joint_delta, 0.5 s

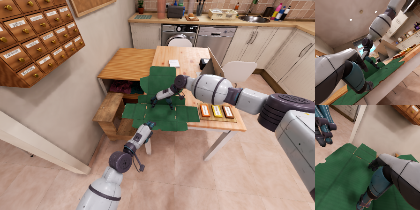R joints 93 28 -89 75 103 -49 -51, 771 11 777, 0 1 -100, 8 100 1, 119, tips 22 -14 152, 30 130 154, 5 130 154. L joints 4 13 -12 122 45 -15 -37, 566 62 800, 69 -33 -64, -58 28 -76, 23, tips 21 -28 153, 22 -88 155, 9 -54 93. Torso joints 467. Base. Head 4 48. Camera 202 6 1425, 67 5 -74, 7 -100 0

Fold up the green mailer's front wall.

R500500501497501499498500t500500500i500500501m500500500 L502499500499500498500501t500500500i500500500m500500500 B500500500 E500500
